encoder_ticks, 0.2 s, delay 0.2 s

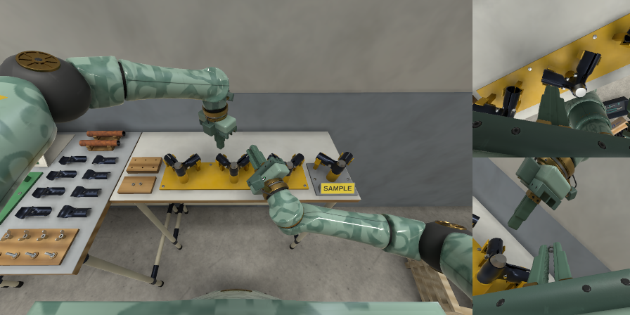R joints 40 35 -82 113 -40 -65 -117, 489 -50 180, 93 37 6, 17 -56 81, 9. L joints 100 9 -115 67 129 -81 -142, 543 53 153, 1 -3 -100, -63 -78 2, 0. Torso joints 403. Base. Head 0 50. Camera 122 -1 586, 64 0 -77, 0 -100 0
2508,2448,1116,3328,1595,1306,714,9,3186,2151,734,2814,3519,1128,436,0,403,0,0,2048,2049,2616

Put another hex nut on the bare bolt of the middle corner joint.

2570,2568,1021,3316,1326,1510,978,0,3182,2137,732,2797,3522,1116,435,0,404,0,0,2048,2049,2616
